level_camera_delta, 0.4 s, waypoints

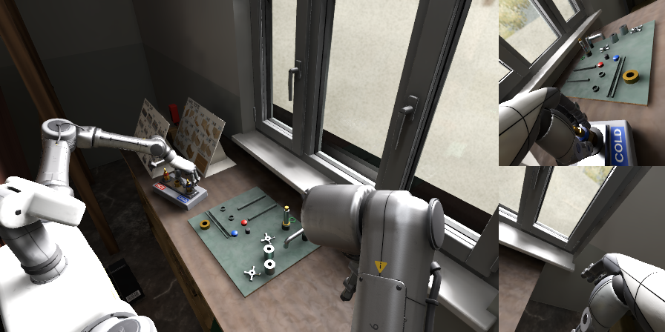R 194 466 307, 0 100 1, 96 0 27, 104, tips 9 -10 133, 25 112 135, 7 113 135, -11 113 131. L -318 824 1046, 0 100 1, -100 0 10, 17, tips 16 -32 134, 26 -66 136, 7 -65 135, -11 -45 61. Base. Camera 1690, -3 57 82, 100 5 0

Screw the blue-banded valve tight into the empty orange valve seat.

R499500501 L500500500499584501485t500491498i498509497m500504498r500499500 B500500500
